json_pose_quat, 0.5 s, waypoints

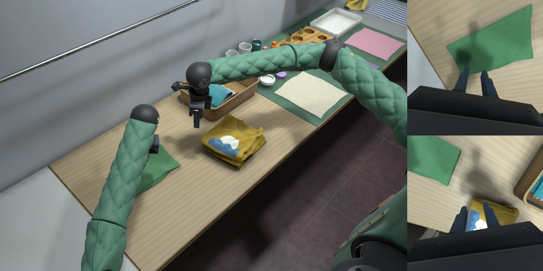R 802 -35 161, 6 -2 -100, 60 -80 6, 36. L 830 220 112, 14 15 -98, -59 -79 -20, 28. Base. Camera 144 620 1027, 48 -51 -71, -71 -70 2
{"right": {"position": [0.802, -0.035, 0.161], "rotation": [0.021, 0.949, 0.315, 0.024], "gripper": 0.036}, "left": {"position": [0.830, 0.220, 0.112], "rotation": [0.092, -0.944, 0.315, -0.041], "gripper": 0.028}, "base": [0.000, 0.000, 0.000]}

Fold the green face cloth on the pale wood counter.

{"right": {"position": [0.815, -0.113, 0.157], "rotation": [-0.130, 0.989, 0.070, 0.001], "gripper": 0.040}, "left": {"position": [0.854, 0.112, 0.067], "rotation": [0.064, -0.995, 0.071, -0.005], "gripper": 0.031}}
